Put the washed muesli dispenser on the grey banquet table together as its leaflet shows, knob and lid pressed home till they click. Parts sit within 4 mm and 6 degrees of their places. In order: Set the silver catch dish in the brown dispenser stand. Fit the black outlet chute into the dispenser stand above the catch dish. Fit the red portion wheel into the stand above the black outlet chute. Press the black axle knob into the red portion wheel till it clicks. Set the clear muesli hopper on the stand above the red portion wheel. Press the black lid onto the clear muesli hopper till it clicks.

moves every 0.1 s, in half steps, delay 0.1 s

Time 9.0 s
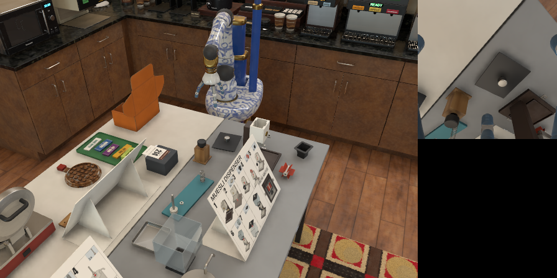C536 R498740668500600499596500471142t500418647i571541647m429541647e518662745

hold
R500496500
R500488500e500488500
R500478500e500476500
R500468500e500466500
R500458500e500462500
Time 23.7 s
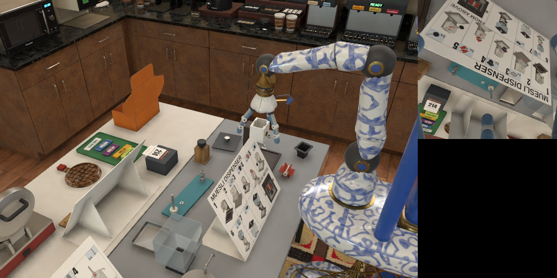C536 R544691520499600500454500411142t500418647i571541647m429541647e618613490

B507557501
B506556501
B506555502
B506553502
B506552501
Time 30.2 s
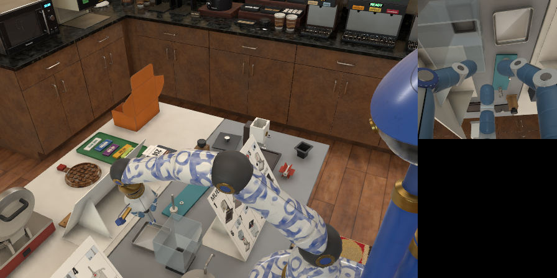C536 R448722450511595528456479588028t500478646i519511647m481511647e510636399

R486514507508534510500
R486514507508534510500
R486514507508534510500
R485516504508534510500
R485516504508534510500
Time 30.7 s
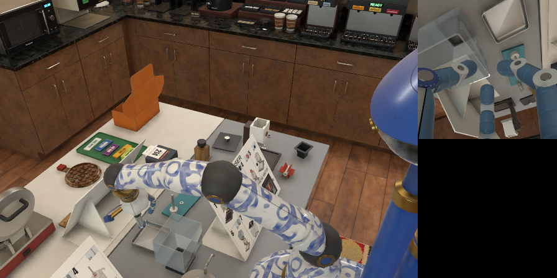C536 R444726452513594531486471595028t500478646i519511647m481511647e505641398

R484518506508534510500
R485520509510534511500
R484520508509534513500
R484520506507532512500
R486522507506528510500
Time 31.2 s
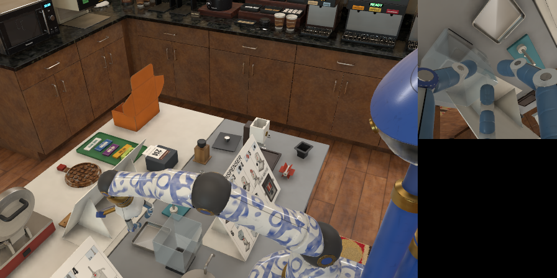C536 R439732454514593534524464590028t500478646i519511647m481511647e499650396

R483530510504520507500
R478542513501512504500
R473562516499506504500
R473580518497502503500
R479586518
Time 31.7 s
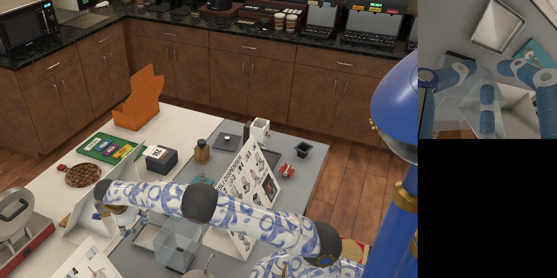C536 R433746458514593533536464586028t500478646i519511647m481511647e492662401

R486584513498498501500
R491570510
R496552507
R499526504
hold
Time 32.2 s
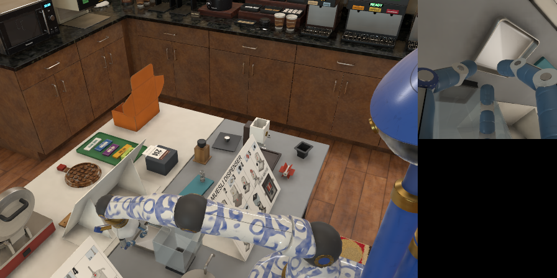C536 R430763460514594532536465587028t500478646i519511647m481511647e488673404

hold
hold
R503518505i499500500m501500500
R507538512t500501500
R510554517498502501500
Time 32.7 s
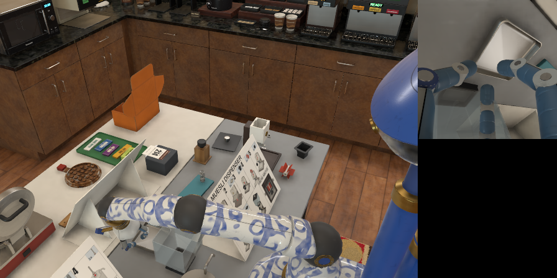C536 R431765461513594532536465587028t500478646i519511647m481511647e488674405

R512564519
R511568521
R512564519i501500500m499500500
R510550517
R505534514
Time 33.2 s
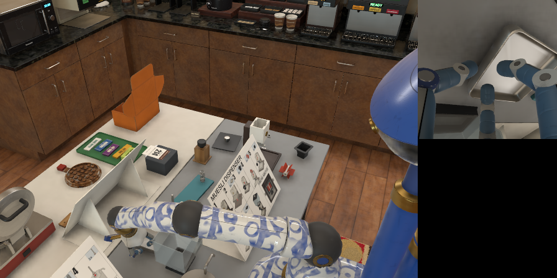C536 R434783466514594531537466587026t500479646i518511647m482511647e486684409

R502518507
hold
hold
R500500500500502500500t500502500i497499500m503499500
Rt500504500i495498500m505498500
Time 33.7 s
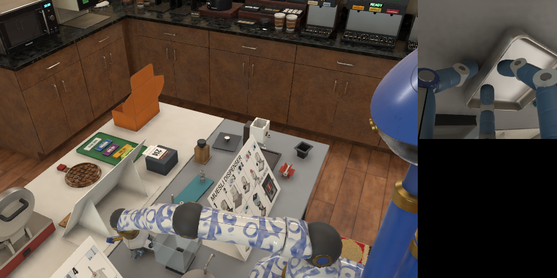C536 R434786468513594531537467587027t500479646i519511647m481511647e486687411

Rt500504500
Rt500504500i495497500m505497500
Rt500504500i496497500m504497500
Rt500504500i496497500m504497500
Rt500504501i495497500m505497500
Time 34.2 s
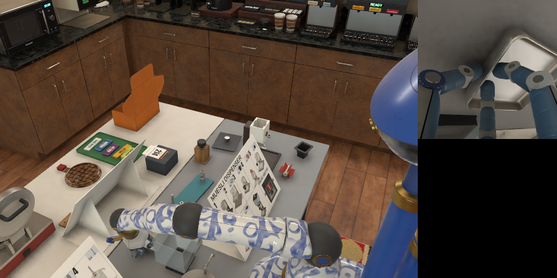C536 R434786468513594531537466587013t500485646i513507647m487507647e486687411

Rt500499500i495497500m505497500
Ri495497500m505497500
Ri495497499m505497499
Rt500506498i493496496m507496496
Rt500518491i481489485m519489485
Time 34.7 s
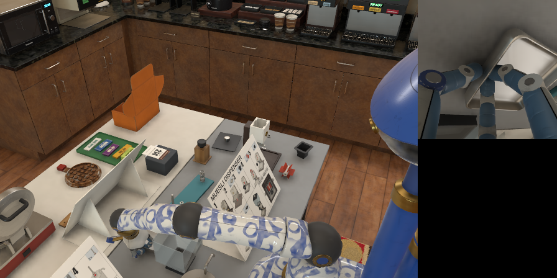C536 R434786468513594531537466587005t500485646i507504647m493504647e486687411

Rt500527484i471483473m529483473
Rt500528482i468482469m532482469
hold
hold
Rt500525483
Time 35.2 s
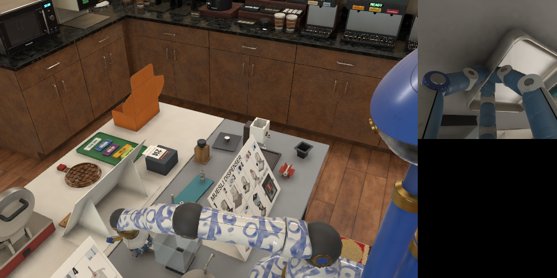C536 R434786468513594531537467587000t500490645i505503645m495503645e486687411

hold
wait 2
R500480500
R500462500
R503448503500498500500
R504438507500494500500e505458489
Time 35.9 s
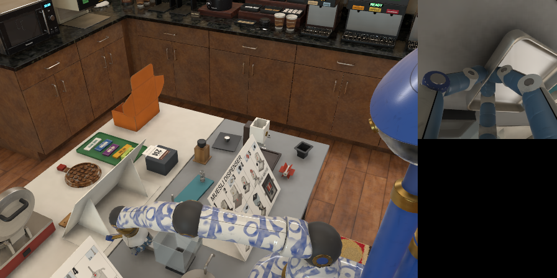C536 R434782468513594530537467587000t500490645i505503645m495503645e486684410

R510426519500492500500e509448496
R516416529499490498500
R522410538497488497500
R525408541497486497500
R528410544497486495500
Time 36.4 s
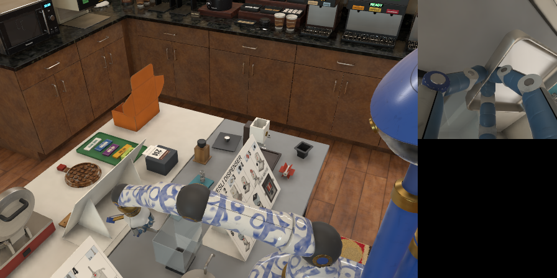C536 R438759475510595530528468591000t500490645i505503645m495503645e492665412

R532412545497486495500
R536414548499484496500
R540416549497482495500
R543420550497482495500
R549424551497484495500
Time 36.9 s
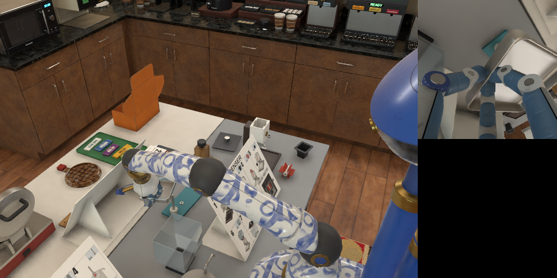C536 R447737487509595529514470594000t500490645i505503645m495503645e499653418

R554426550497484495500
R559430552497482495500
R566436551499484498500
R571444548499484498500
R577452546497484497500
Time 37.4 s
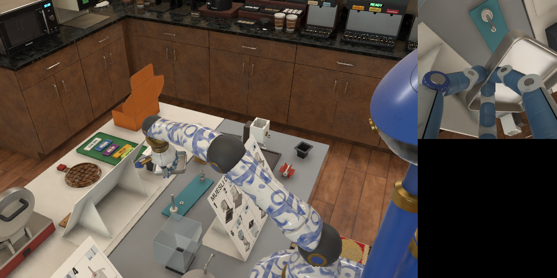C536 R465716502507596528496473596000t500490645i505503645m495503645e514639425

R582460545497486497500
R581472538499488498500
R575484531500492498500
R562492523500494500500
R548498516498494500500
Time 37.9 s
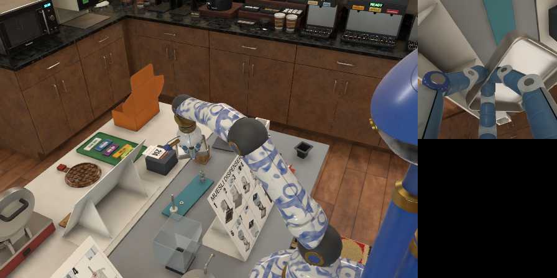C536 R485709512506596527485474595000t500490645i505503645m495503645e523632428

R527500509
hold
hold
hold
B499497500
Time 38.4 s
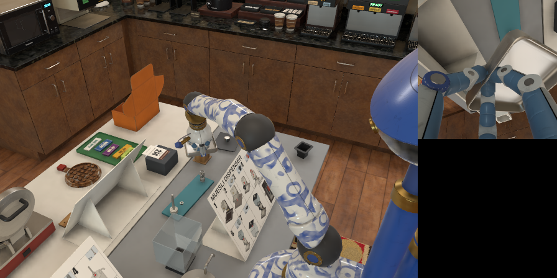C536 R491709514505596526482476595000t500490645i505503645m495503645e527630429

B496491500
R502498500 B493484500
R504498501502500500500 B491477500
B489472500
B487468499
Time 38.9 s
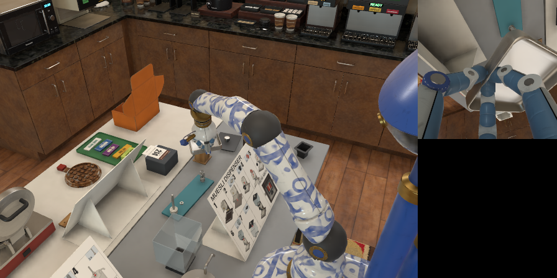C536 R497708519506596526482475595000t500490645i505503645m495503645e532630434

B485463499
B484459500
B483457500
B482456500
B482456500
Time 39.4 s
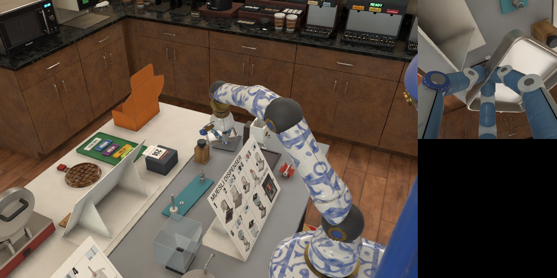C536 R514709534506596526482475595000t500490645i505503645m495503645e549630449

R500498500 B483457499
B483459499
B484462500
B486465500
B488470500
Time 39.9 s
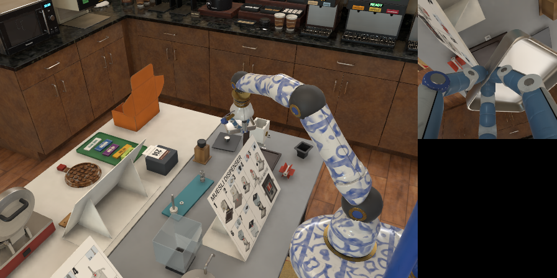C536 R532709551506596526482475595000t500490645i505503645m495503645e567630466

B491476500
B493482500
B495488500
hold
hold
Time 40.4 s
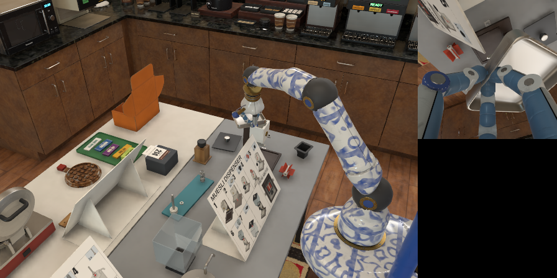C536 R542709560505596526482475595000t500490645i505503645m495503645e577630475

hold
hold
hold
hold
R520500503500494500500
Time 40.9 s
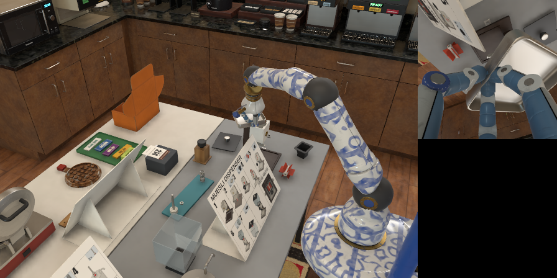C536 R542709560506596526482475595000t500490645i505503645m495503645e577630475

R541502508501486502500
R561504513501480504500
R576506517499476504500
R588508519499472504500
R598510522501470504500
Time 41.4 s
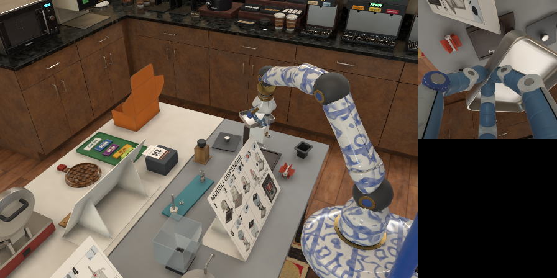C536 R554710563500596527469474592000t500490645i505503645m495503645e586625475

R600510520501468504500
R600510520501468504500
R600514522501468504500
R595520525501468504500
R586530525501468504500
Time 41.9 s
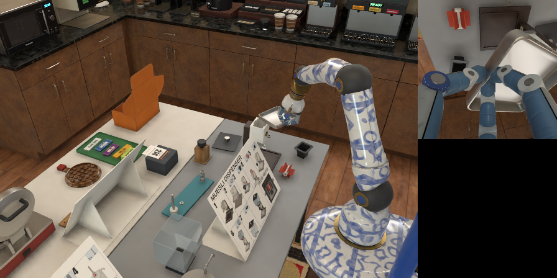C536 R581714569488596526444472578000t500490645i505503645m495503645e601622479

R578542527501470504500
R563554528499474504500
R549562526500476502500
R535568525501480502500
R523570522501484502500
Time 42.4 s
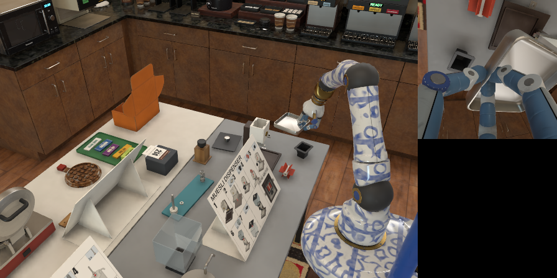C536 R601727576478595520426470561000t500490645i505503645m495503645e611628493

R513570522501488502500
R505572522501490502500
R501570521501490502500
R500570518501492502500
R498568518502492500500
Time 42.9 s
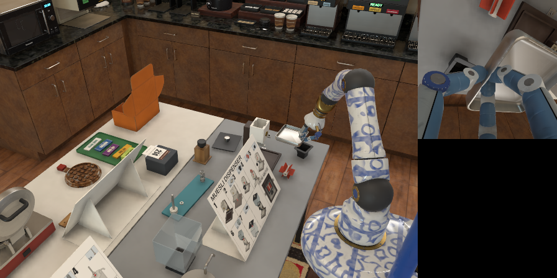C536 R604747583474595517420469551000t500490645i505503645m495503645e616639507

R497566520502492500500
R487562521501492502500
R476552523501492502500
R464534520
R455518518502498500500
